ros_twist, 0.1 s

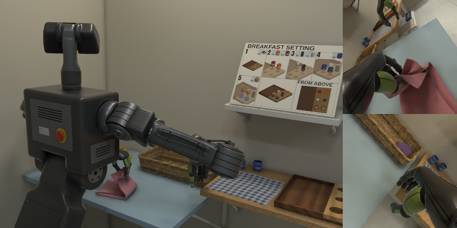R 421 -252 124, 1 1 -100, 96 28 1, 45, tips 15 17 124, 21 76 125, 4 77 125, -12 77 122, -27 79 109. L 367 92 87, 6 -19 -98, -30 93 -20, 0, tips 19 -47 122, 21 -65 124, 3 -49 127, -13 -52 121, -28 -54 109. Base. Camera -708 -872 707, 81 53 -23, 55 -83 2

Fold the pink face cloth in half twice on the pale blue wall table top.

right_twist: {linear: {x: 0.000, y: 0.000, z: 0.000}, angular: {x: 0.00, y: 0.00, z: 0.00}}
right_gripper: {position: 0.045}
right_thumb: {thumb_x: 0.000, thumb_y: 0.000, thumb_z: 0.000}
right_index: {index_x: 0.000, index_y: 0.000, index_z: 0.000}
right_middle: {middle_x: 0.000, middle_y: 0.000, middle_z: 0.000}
right_ring: {ring_x: 0.000, ring_y: 0.000, ring_z: 0.000}
right_little: {little_x: 0.000, little_y: 0.000, little_z: 0.000}
left_twist: {linear: {x: -0.015, y: 0.072, z: -0.056}, angular: {x: -0.18, y: -0.09, z: 0.00}}
left_gripper: {position: 0.000}
left_thumb: {thumb_x: 0.000, thumb_y: 0.000, thumb_z: 0.000}
left_index: {index_x: 0.000, index_y: 0.000, index_z: 0.000}
left_middle: {middle_x: 0.000, middle_y: 0.000, middle_z: 0.000}
left_ring: {ring_x: 0.000, ring_y: 0.000, ring_z: 0.000}
left_little: {little_x: 0.000, little_y: 0.000, little_z: 0.000}
cmd_vel: {linear: {x: 0.000, y: 0.000}, angular: {z: 0.00}}
